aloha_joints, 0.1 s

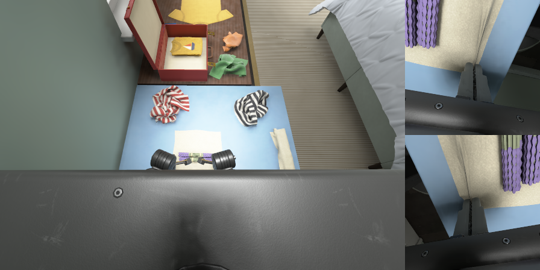R joints -5 7 -53 99 37 -90 106, 271 -77 813, 1 0 -100, 100 -1 1, 2. L joints -14 9 -33 105 11 -89 113, 270 142 813, 1 0 -100, -100 1 -1, 2. Torso joints 945. Base. Head 0 66. Camera 108 0 1618, 41 0 -91, 0 -100 0
[-0.240, 0.155, -0.575, 1.835, 0.192, -1.545, 1.965, 0.02, -0.088, 0.124, -0.917, 1.725, 0.644, -1.569, 1.856, 0.02, 0.945, 0.000, 0.000, 0.000, -0.002, 1.153]

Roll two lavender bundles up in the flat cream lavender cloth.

[-0.240, 0.153, -0.571, 1.830, 0.191, -1.541, 1.962, 0.01, -0.090, 0.122, -0.912, 1.719, 0.643, -1.566, 1.852, 0.01, 0.945, 0.000, 0.000, 0.000, -0.002, 1.153]
